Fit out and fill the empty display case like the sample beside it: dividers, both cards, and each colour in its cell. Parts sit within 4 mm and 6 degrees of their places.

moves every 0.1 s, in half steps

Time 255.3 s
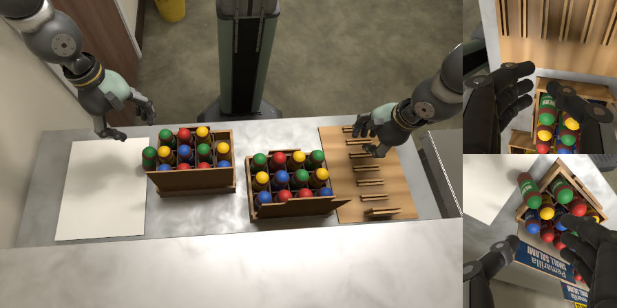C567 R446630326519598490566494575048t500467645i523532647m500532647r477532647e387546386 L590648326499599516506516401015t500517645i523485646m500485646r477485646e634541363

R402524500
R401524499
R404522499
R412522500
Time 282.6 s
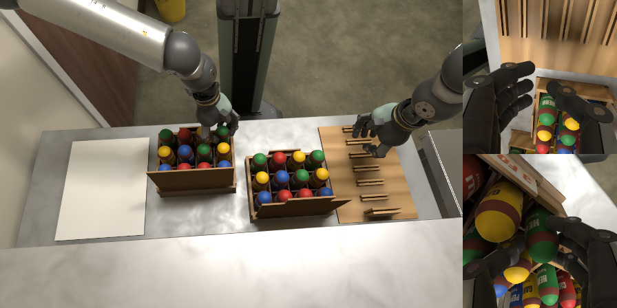C567 R498664339519598491566494575035t500475645i523516645m500528647r477517645e417563354 L590648326499599516506516401015t500517645i523485646m500485646r477485646e634540363

hold
Ri500502500m500501500r500502500
Rt500499500i500502500m500501500r500502500
Rt500495499i500506500m500505499r500506500
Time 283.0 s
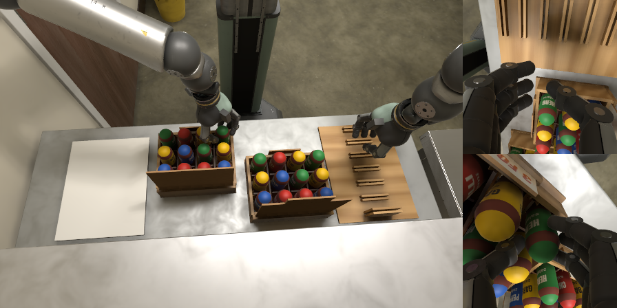C567 R498664339519598492566494575039t500473645i523518645m500530647r477520645e417563354 L590648326499599516506516401015t500517645i523485646m500485646r477485646e634540363

Rt500491499i500512501m500507499r500512500
Rt500492500i500512502m500504500r500511501
R498496501t500496501m500501500
R498482501i500505501m500498500
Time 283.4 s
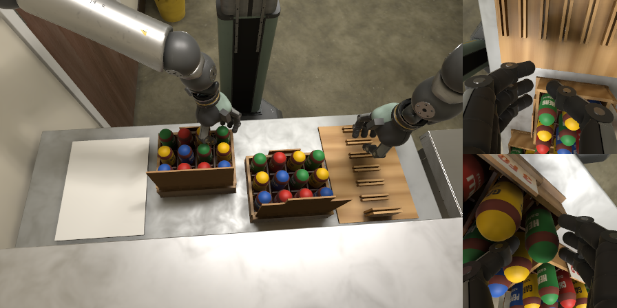C567 R498663339519598492566494575051t500466645i523530647m500535647r477531646e417563354 L590648326499599516506516401015t500517645i523485646m500485646r477485646e634540363

R498464501m500497500
R490450504r500501500
R474444510
R451444516
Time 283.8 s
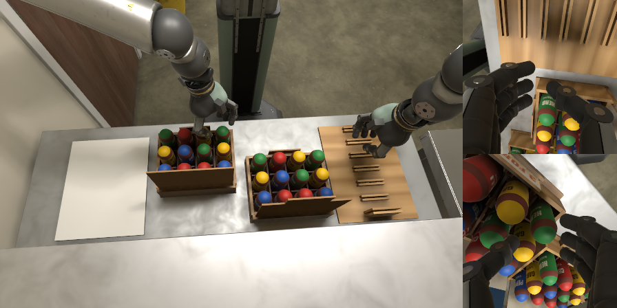C567 R494652340519598491566494575048t500466645i523531647m500532647r477531646e413558356 L590648326499599516506516401015t500517645i523485646m500485646r477485646e634540363

R431444521
R415448524
R406450526
R403456529
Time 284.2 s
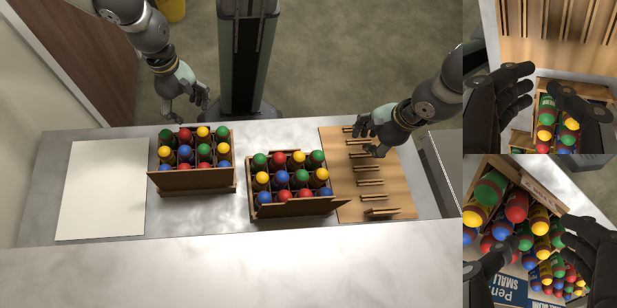C567 R475641345519598491566494575048t500466645i523531647m500532647r477532646e397550371 L590648326499599516506516401015t500517645i523485646m500485646r477485646e634540363

R402460527
R403468529
R412472526
R422476523
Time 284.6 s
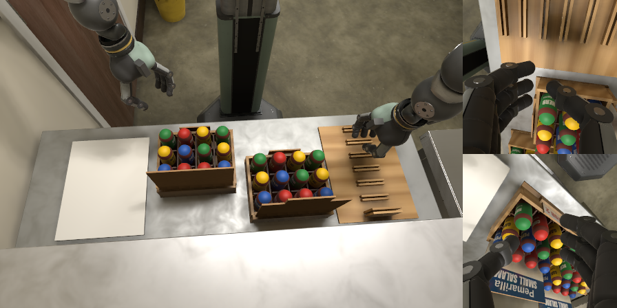C567 R454635350519598491566494575048t500466645i523531647m500532647r477532646e383546395 L590648326499599516506516401015t500517645i523485646m500485646r477485646e634541363

R438478520
R455484515
R471490509
R485494505
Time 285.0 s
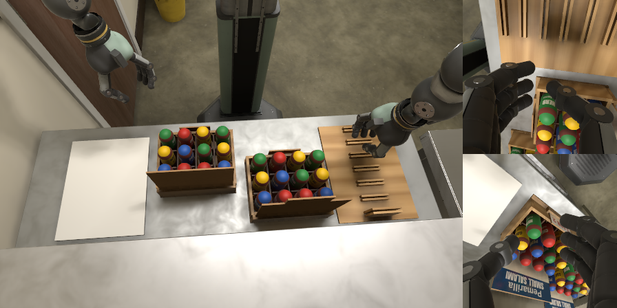C567 R445632353519598491566494575048t500466645i523531647m500532647r477532646e380545407 L590648326499599516506516401015t500517645i523485646m500485646r477485646e634541363

hold
hold
R503498503
hold
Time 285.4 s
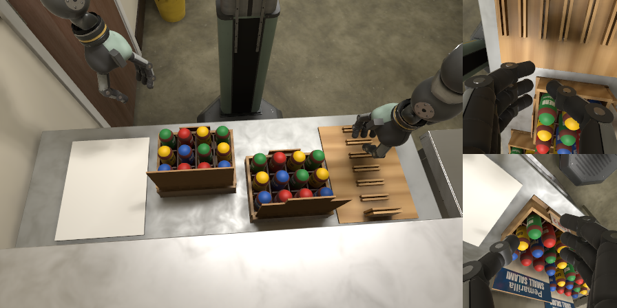C567 R445632353519598491566494575048t500466645i523531647m500532647r477532646e380545408 L590648326499599516506516401015t500517645i523485646m500485646r477485646e633541363

hold
R503498503
hold
hold
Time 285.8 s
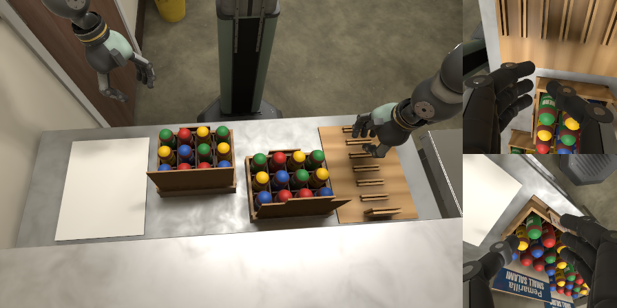C567 R445632353519598491566494575048t500466645i523531647m500532647r477532646e380545408 L590648326499599516506516401015t500517645i523485646m500485646r477485646e634541363

hold
hold
hold
hold
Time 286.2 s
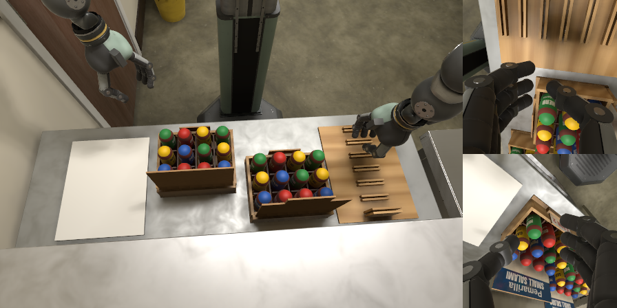C567 R445632353519598491566494575048t500466645i523531647m500532647r477532646e380545408 L590648326499599516506516401015t500517645i523485646m500485646r477485646e634541363

done
